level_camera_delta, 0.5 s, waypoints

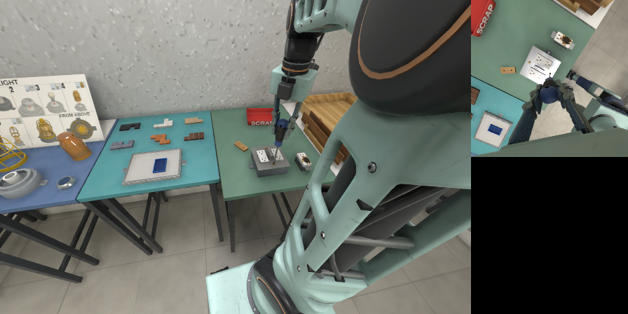R 147 327 444, 2 100 3, 82 0 -58, 31. Base. Camera 549, 0 71 70, 100 0 0

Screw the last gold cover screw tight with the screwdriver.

R500502502501636501470
